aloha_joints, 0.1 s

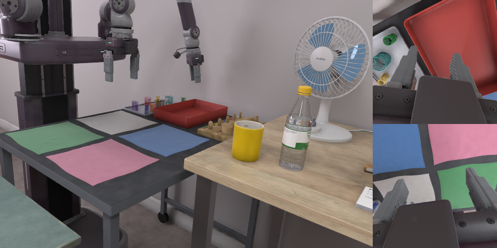R joints -31 19 22 111 0 27 31, 350 -12 245, 0 0 -100, 0 -100 0, 94. L joints 67 33 25 101 13 10 -24, 229 560 169, 10 14 -98, 82 -57 0, 54. Torso joints 824. Base. Camera 1158 -701 421, -58 76 -30, 78 62 7
[1.165, 0.585, 0.442, 1.765, 0.222, 0.178, -0.417, 0.57, -0.544, 0.334, 0.390, 1.941, 0.002, 0.478, 0.542, 1.00, 0.824, 0.000, 0.000, 0.000]

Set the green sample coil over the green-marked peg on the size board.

[1.252, 0.609, 0.462, 1.750, 0.245, 0.116, -0.381, 0.52, -0.544, 0.334, 0.390, 1.941, 0.000, 0.478, 0.544, 1.00, 0.824, 0.000, 0.000, 0.000]
